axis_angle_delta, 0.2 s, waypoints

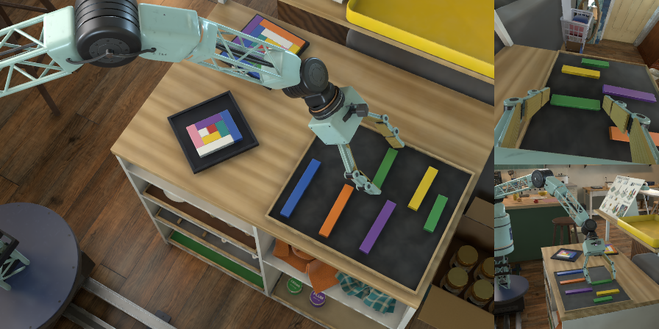R 676 -1008 815, 2 -68 -73, -100 -3 0, 136. Base. Camera -67 -1173 2293, 35 29 -89, 51 -86 -8

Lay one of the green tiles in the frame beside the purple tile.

position: 0.0 0.1 0.7; gripper: 11.8
base: 0.0 0.0 0.0
